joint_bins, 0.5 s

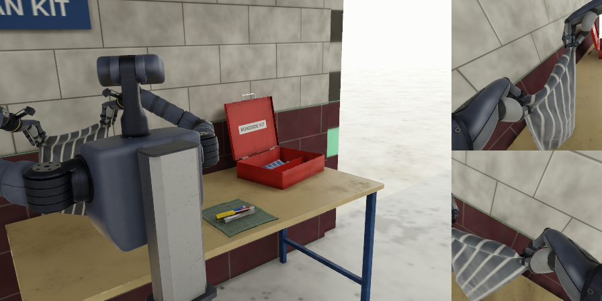R joints 86 41 -56 93 58 -70 49, 672 -161 433, 33 30 -90, 94 2 35, 0, tips 16 40 125, 22 49 125, 8 48 126, -13 47 121, -28 49 109. L joints 96 33 -78 69 107 -49 -1, 695 76 393, 9 -42 -90, -76 55 -34, 0, tips 15 -43 124, 22 -51 126, 4 -48 126, -13 -47 122, -28 -49 110. Torso joints 731. Base. Camera -832 429 697, 74 -62 -25, -65 -76 -4

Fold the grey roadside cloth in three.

122 128 126 130 123 132 131 0 128 128 128 128 128 128 128 128 128 128 128 128 128 128 128 114 131 126 135 123 141 125 0 128 128 128 128 128 128 128 128 128 128 128 128 128 128 128 130 128 128 128
